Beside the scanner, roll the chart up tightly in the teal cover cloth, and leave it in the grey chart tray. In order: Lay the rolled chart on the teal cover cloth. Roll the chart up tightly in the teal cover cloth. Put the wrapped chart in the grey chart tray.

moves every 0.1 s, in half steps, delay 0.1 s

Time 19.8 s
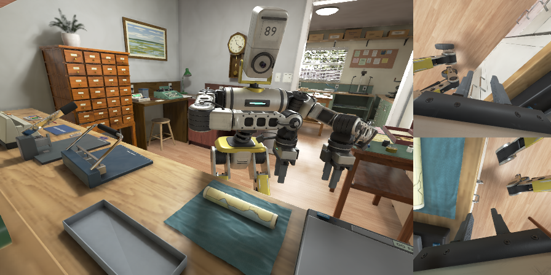C519 R567589399500600500513500599040e493534404 L610589393500600500486500401040e663554433

R498500501 L497500500 B500500437
R498500501 B500500431
B500500429
B500500430
B500500433
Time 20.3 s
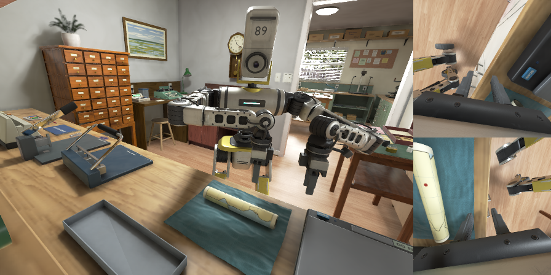C519 R543589400500600500538500593040e472534423 L583589383500600500462500408040e644554408

B500500439
R500500500 B500500449
B500500461
B500500475
L503500500 B500500489
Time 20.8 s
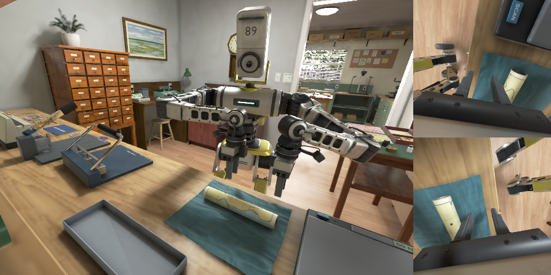C519 R525589404500600500555500584040e461534439 L561589380500600500444500417040e628554394

R502500499
hold
hold
L500500500
hold
hold
